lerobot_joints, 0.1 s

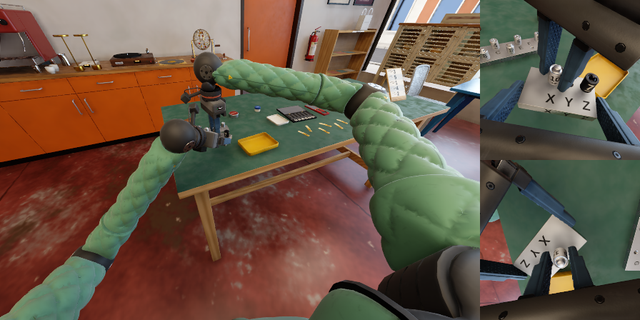R joints 92 40 -80 112 -85 100 -32, 704 -109 980, 0 0 -100, 97 25 0, 25. L joints 44 15 -44 130 -153 89 29, 674 -101 962, 66 -53 -53, -63 -78 0, 100. Torso joints 534. Camera 144 -28 1302, 72 -23 -65, -31 -95 0
{"right_j1.pos": 91.9, "right_j2.pos": 40.1, "right_j3.pos": -79.8, "right_j4.pos": 111.7, "right_j5.pos": -85.0, "right_j6.pos": 100.0, "right_j7.pos": -32.5, "right_grip.pos": 23, "left_j1.pos": 44.4, "left_j2.pos": 15.1, "left_j3.pos": -43.6, "left_j4.pos": 129.6, "left_j5.pos": -152.7, "left_j6.pos": 88.8, "left_j7.pos": 29.0, "left_grip.pos": 91, "t1.pos": 533.6}

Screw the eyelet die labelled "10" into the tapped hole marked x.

{"right_j1.pos": 91.8, "right_j2.pos": 40.1, "right_j3.pos": -79.8, "right_j4.pos": 111.8, "right_j5.pos": -85.0, "right_j6.pos": 99.9, "right_j7.pos": -32.4, "right_grip.pos": 0, "left_j1.pos": 44.4, "left_j2.pos": 15.2, "left_j3.pos": -43.5, "left_j4.pos": 129.7, "left_j5.pos": -152.9, "left_j6.pos": 88.5, "left_j7.pos": 29.0, "left_grip.pos": 82, "t1.pos": 533.9}
